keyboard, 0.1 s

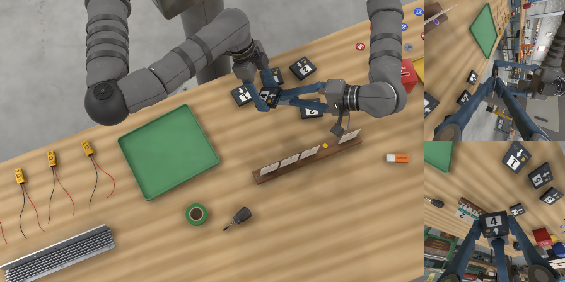R 47 1076 564, 33 91 -26, 35 14 93, 64. L 96 1061 549, -88 40 26, -33 -91 26, 0. Camera 1257, -9 92 37, 100 10 0

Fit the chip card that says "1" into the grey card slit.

R> x10 L> d1 r1
